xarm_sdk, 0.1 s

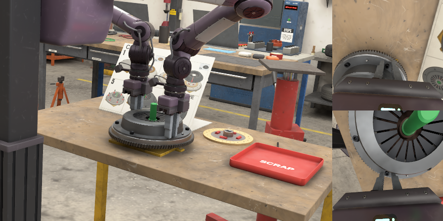R 356 -202 870, 0 0 -100, 100 -4 0, 20. L 468 11 869, 0 0 -100, 100 -4 0, 20. Base. Camera -870 -909 1296, 83 50 -24, 53 -84 9
right.set_servo_cartesian([355.5, -202.2, 870.0, -180.0, -0.1, 87.4])
right.set_gripper_position(157)
left.set_servo_cartesian([468.4, 10.6, 869.4, -179.9, -0.2, 87.7])
left.set_gripper_position(154)
base.move(0.0, 0.0, 0.0)

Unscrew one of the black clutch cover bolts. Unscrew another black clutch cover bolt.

right.set_servo_cartesian([352.5, -201.8, 870.2, -179.9, -0.1, 61.4])
left.set_servo_cartesian([471.5, 9.4, 869.6, -179.8, -0.2, 61.2])
base.move(0.1, 0.0, 0.0)
